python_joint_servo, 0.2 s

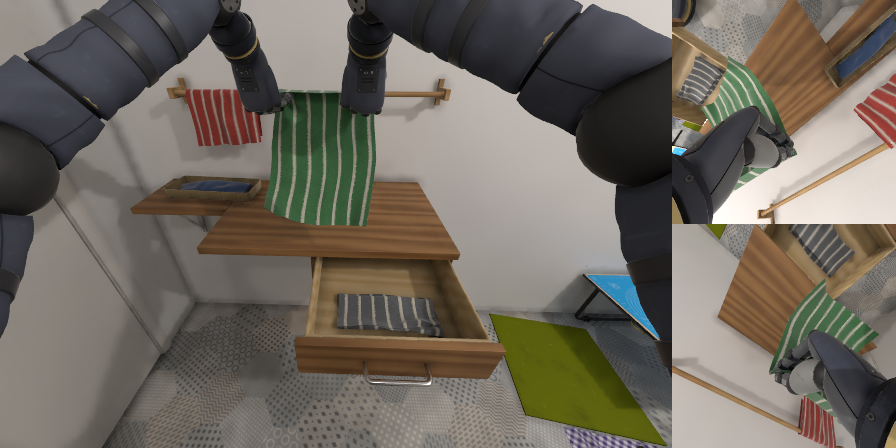R joints 126 7 -96 51 88 -81 -135, 721 -64 1158, 98 -2 -18, -18 0 -98, 0, tips 14 39 125, 21 48 125, 6 48 126, -12 47 122, -28 49 109. L joints 118 19 -81 53 83 -81 -155, 745 145 1157, 97 -19 -18, 17 -3 98, 0, tips 16 -42 125, 21 -52 126, 4 -46 125, -13 -47 122, -28 -49 109. Torso joints 487. Base. Head 0 33. Camera 143 2 1218, 84 0 -55, 0 -100 0
right.servo_j([2.199, 0.126, -1.682, 0.895, 1.542, -1.408, -2.349])
right.gripper.move(0.000)
right.move_thumb(0.014, 0.039, 0.125)
right.move_index(0.021, 0.048, 0.125)
right.move_middle(0.006, 0.048, 0.126)
right.move_ring(-0.012, 0.047, 0.122)
right.move_little(-0.028, 0.049, 0.109)
left.servo_j([2.062, 0.335, -1.421, 0.928, 1.452, -1.413, -2.712])
left.gripper.move(0.000)
left.move_thumb(0.016, -0.042, 0.125)
left.move_index(0.021, -0.052, 0.126)
left.move_middle(0.004, -0.046, 0.125)
left.move_ring(-0.013, -0.047, 0.122)
left.move_little(-0.028, -0.049, 0.109)
torso.move(0.487)
base.move(0.000, 0.000, 0.000)
head.move(0.001, 0.575)

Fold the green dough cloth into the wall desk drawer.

right.servo_j([2.198, 0.126, -1.681, 0.892, 1.543, -1.408, -2.354])
right.move_thumb(0.020, 0.076, 0.105)
right.move_index(0.019, 0.030, 0.116)
right.move_middle(0.005, 0.037, 0.120)
right.move_ring(-0.012, 0.048, 0.122)
left.servo_j([2.061, 0.331, -1.421, 0.922, 1.451, -1.412, -2.713])
left.move_thumb(0.020, -0.078, 0.105)
left.move_index(0.019, -0.029, 0.115)
left.move_middle(0.005, -0.037, 0.120)
base.move(-0.008, 0.000, -0.095)
